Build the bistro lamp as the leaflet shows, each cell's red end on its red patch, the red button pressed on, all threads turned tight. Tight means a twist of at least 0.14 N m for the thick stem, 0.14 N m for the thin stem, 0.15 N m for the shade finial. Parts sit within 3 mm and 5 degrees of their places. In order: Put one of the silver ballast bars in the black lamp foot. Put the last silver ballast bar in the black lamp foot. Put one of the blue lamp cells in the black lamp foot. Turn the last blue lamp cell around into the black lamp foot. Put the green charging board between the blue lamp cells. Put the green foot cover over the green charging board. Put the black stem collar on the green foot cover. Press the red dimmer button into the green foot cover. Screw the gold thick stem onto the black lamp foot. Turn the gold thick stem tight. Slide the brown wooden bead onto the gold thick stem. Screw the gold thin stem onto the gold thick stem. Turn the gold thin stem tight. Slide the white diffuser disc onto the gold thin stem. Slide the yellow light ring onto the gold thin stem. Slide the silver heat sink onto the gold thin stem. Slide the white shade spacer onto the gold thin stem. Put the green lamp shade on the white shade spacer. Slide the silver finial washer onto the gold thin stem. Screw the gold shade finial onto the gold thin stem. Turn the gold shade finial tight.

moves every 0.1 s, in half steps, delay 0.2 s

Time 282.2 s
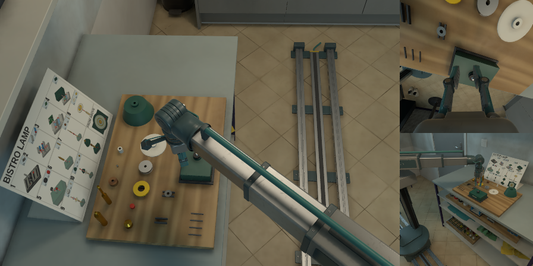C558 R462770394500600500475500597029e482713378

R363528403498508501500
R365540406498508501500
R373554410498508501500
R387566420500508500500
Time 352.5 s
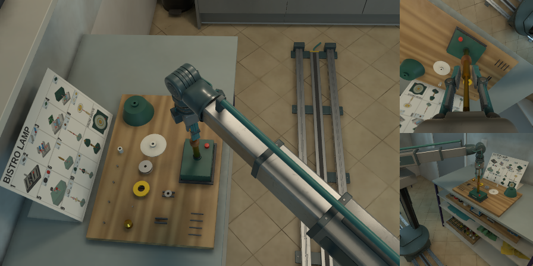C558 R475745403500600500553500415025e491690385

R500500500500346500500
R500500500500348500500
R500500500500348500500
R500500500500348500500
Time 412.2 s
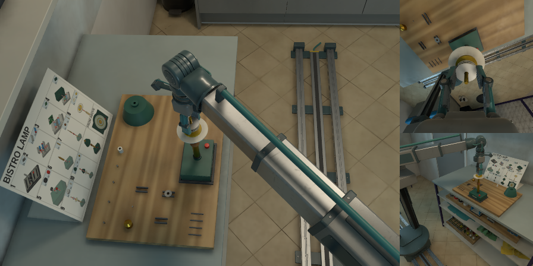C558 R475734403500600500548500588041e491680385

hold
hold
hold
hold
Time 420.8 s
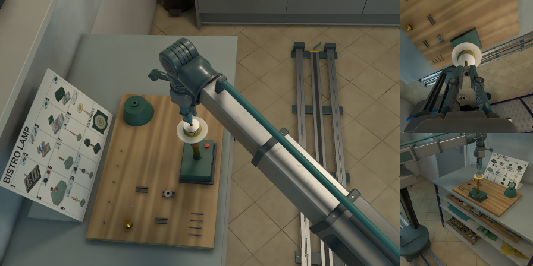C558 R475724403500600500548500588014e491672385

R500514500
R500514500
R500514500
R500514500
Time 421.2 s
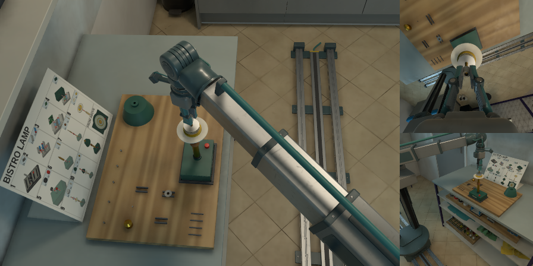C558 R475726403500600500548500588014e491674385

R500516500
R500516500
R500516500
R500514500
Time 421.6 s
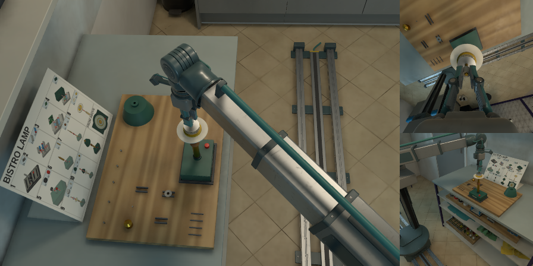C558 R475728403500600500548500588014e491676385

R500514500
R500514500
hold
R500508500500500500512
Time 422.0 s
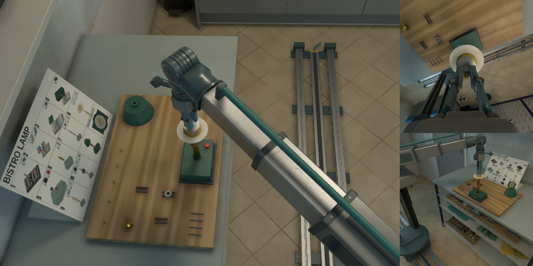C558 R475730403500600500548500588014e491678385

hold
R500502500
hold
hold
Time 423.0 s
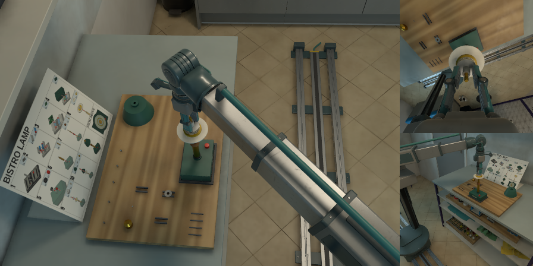C558 R475732403500600500548500588026e491679385

R489426498
R459450494
R427484489500500500512
R395524485
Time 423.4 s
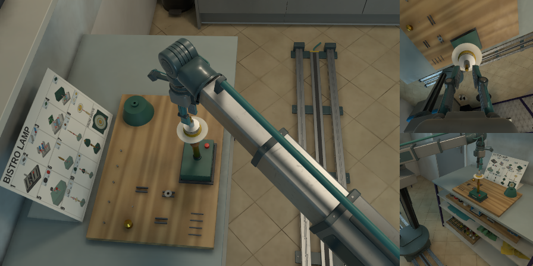C558 R474722403500600500548500588026e491672385

R374554480
R366574478
R363584478
R366592478
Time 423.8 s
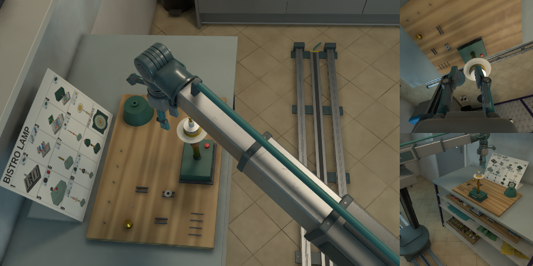C558 R458725401500600500548500588038e478672384

R369598479
R374604480
R378608482
R383612481
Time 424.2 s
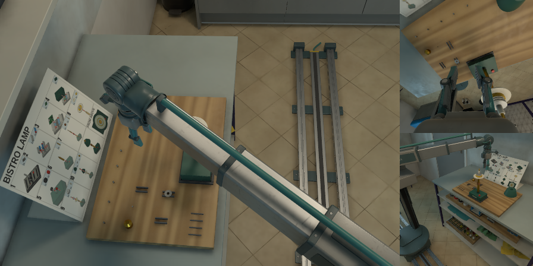C558 R437740398500600500548500588038e458684382

R391614483
R412600485
R436578488
R461550493
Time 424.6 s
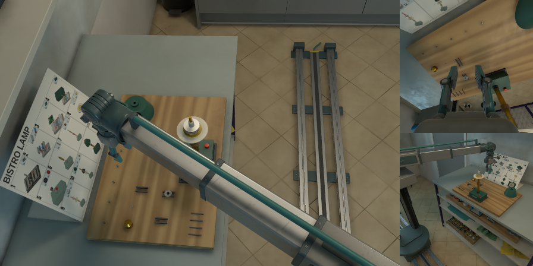C558 R419757395500600500548500588038e441699380

hold
hold
hold
hold
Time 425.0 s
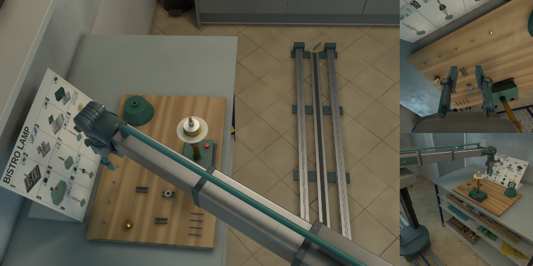C558 R412765394500600500548500588038e433708379

hold
B506500500
B518500500
B531500500
B543501500
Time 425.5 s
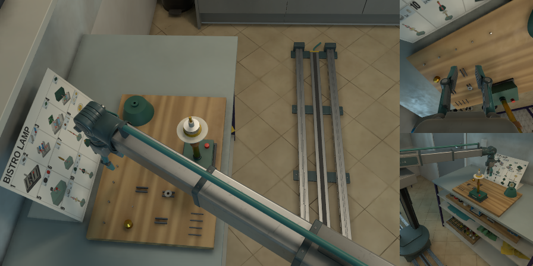C558 R412765395500600500548500588038e433709380

B553501500
B560501501
B564501501
B565501501
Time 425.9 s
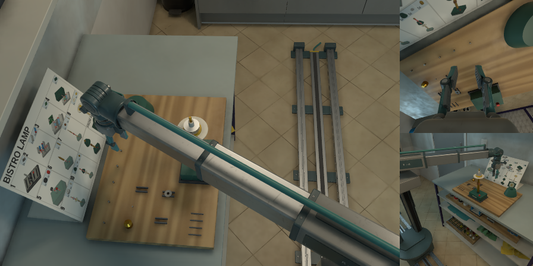C558 R414766414500600500548500588038e435708397

B563501500
B559500500
B553500500
B544501501
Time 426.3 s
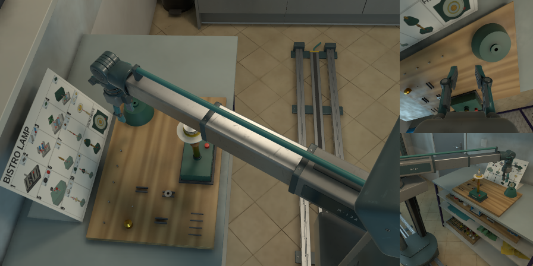C558 R417766441500600500548500588038e437708424

B532501500
B520500500
hold
hold
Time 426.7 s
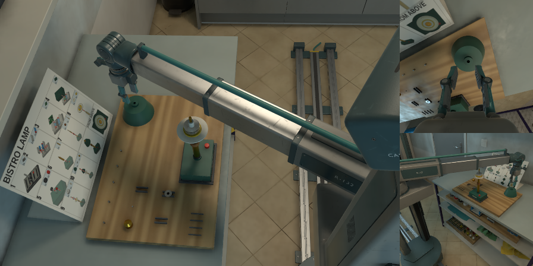C558 R419766459500600500548500588038e439708443

hold
hold
hold
hold
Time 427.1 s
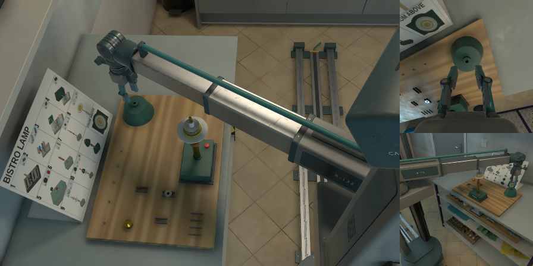C558 R419765459500600500548500588038e440708445

hold
R502516499
R502534499
R501548497
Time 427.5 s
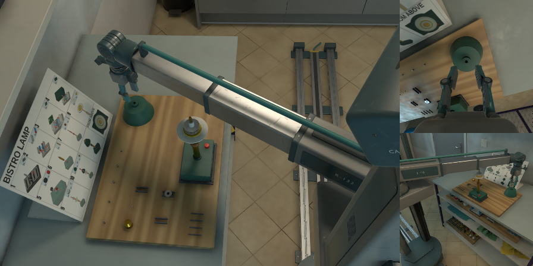C558 R419766459500600500548500588038e440708445

R501548497
R502536499
R500522500
R500510500
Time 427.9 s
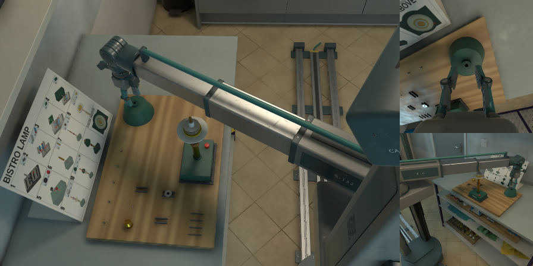C558 R419772459500600500548500588038e440714444

hold
hold
hold
R500514500
R500526500
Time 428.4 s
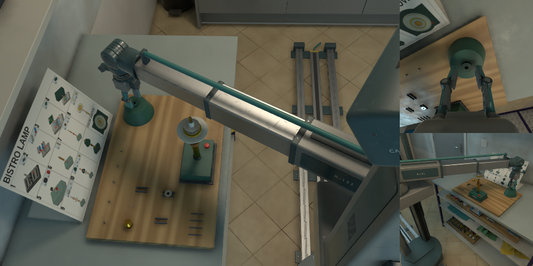C558 R419774459500600500548500588038e440716444

R500528500
R500522500
R500512500
hold
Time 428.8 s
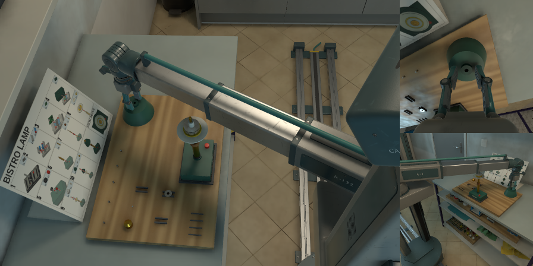C558 R419778459500600500548500588038e440719444

hold
R500502500500500500475
hold
hold
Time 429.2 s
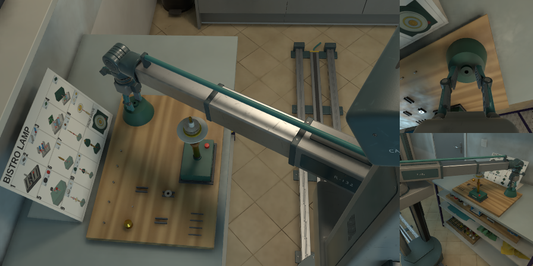C558 R419779459500600500548500588038e440720444

hold
R500500500
hold
hold
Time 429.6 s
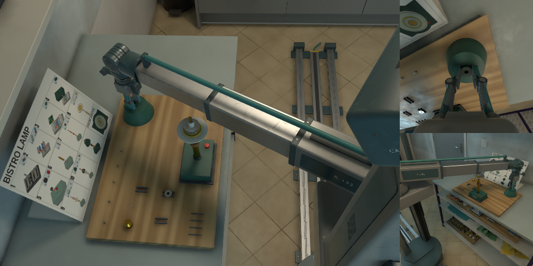C558 R419779459500600500548500588024e440720444

hold
R500492500
R500478500
R503442498
R507406493
R518372483
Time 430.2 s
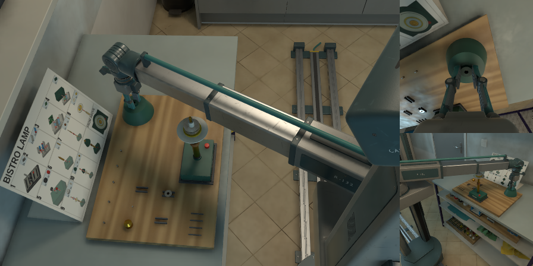C558 R419777459500600500548500588023e440719444

R530354470
R544350458
R557352444
R567360435
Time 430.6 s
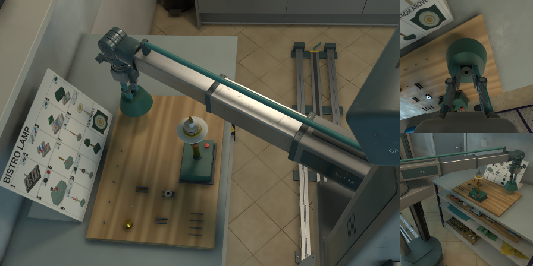C558 R422758456500600500548500588023e442704442

R575368425
R581376420
R587382414
R592390411
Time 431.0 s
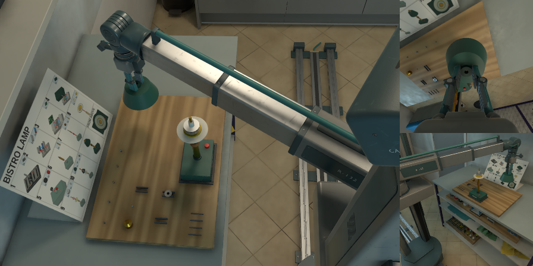C558 R433735446500600500548500588023e452684433

R595398406
R600406402
R604414397
R608424392
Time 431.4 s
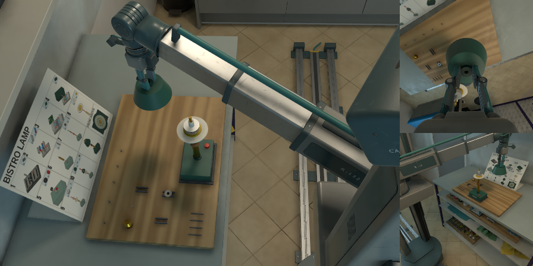C558 R447718431500600500548500588023e466669420

R610436391
R606460396
R597490407
R569534434
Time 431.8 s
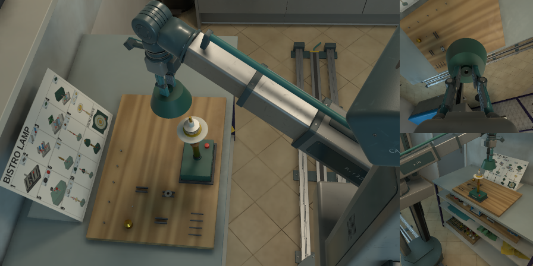C558 R464706414500600500548500588023e482658404

R541570460
R518588483
R505584494
R502558499
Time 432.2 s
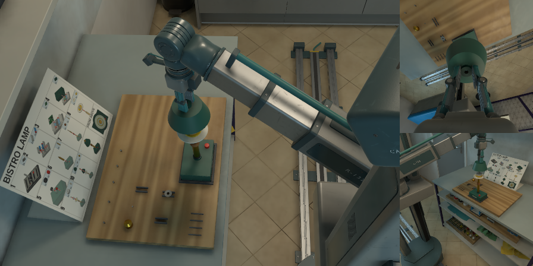C558 R475711404500600500548500588023e495661392

hold
R500512500
hold
hold
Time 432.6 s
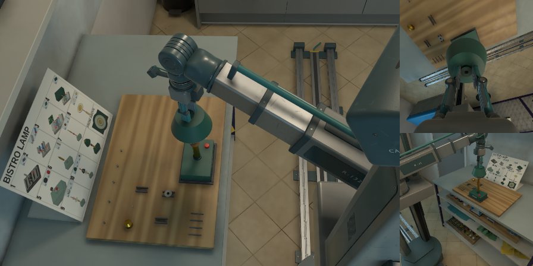C558 R475720404500600500548500588023e496670392

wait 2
R500502500
R500506500
R500510500
R500512500
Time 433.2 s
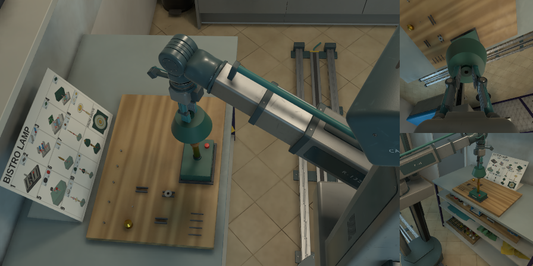C558 R475721403500600500548500588023e496671392

R500512500
R500512500
R500512500
R500512500
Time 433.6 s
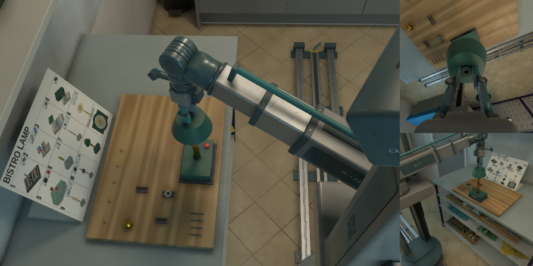C558 R475723404500600500548500588023e496672392

R500512500
R500512500
R500514500
R500514500
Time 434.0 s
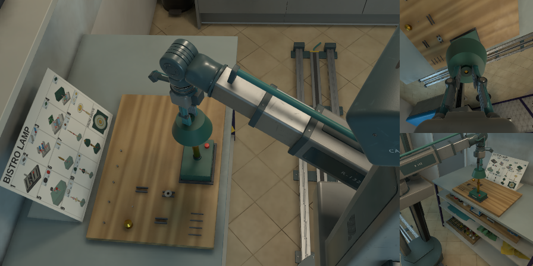C558 R475725404500600500548500588023e496674391

hold
R502506499500500500512
hold
R500502500
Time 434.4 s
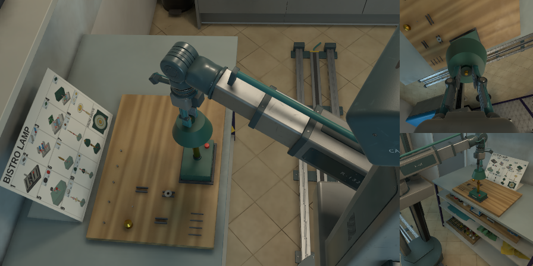C558 R475727404500600500548500588023e496676391

hold
hold
R500500500
hold
hold
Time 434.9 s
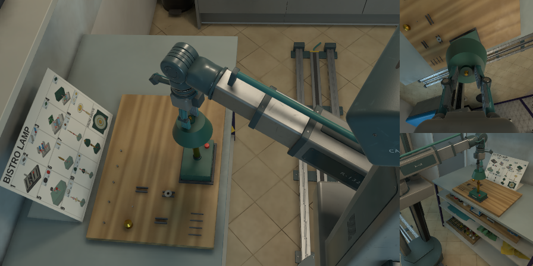C558 R475727403500600500548500588036e496676391

R497474495500498500500
R488452486500494500500
R466444460500490500500
R440460434500486500500
R420504412500482500500
R413552402500480500500
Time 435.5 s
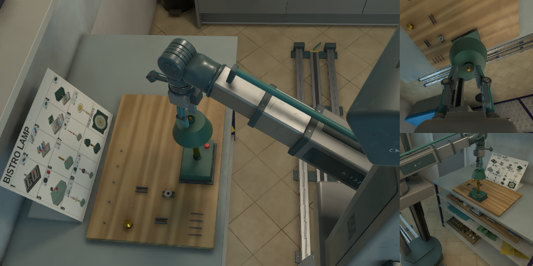C558 R473722402500600500546500589036e494671390

R420598407500478500500
R430626419500478500500
R444648436500476500500
R456660450498476501500
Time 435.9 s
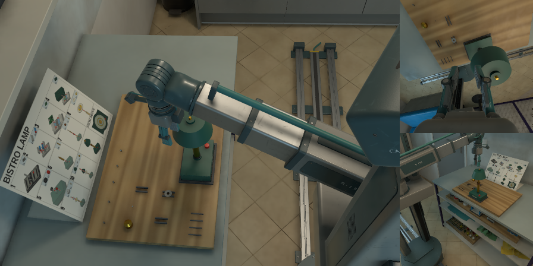C558 R461726387500600500536500593036e483675378

R467668462498476501500
R476670473498478501500
R485672481500478500500
R492668488500480500500
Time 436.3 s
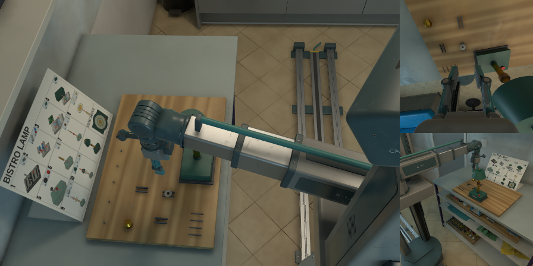C558 R452751378501600500524500597036e476696371

R497644495501484502500
R499614498
R502570499
R502538499
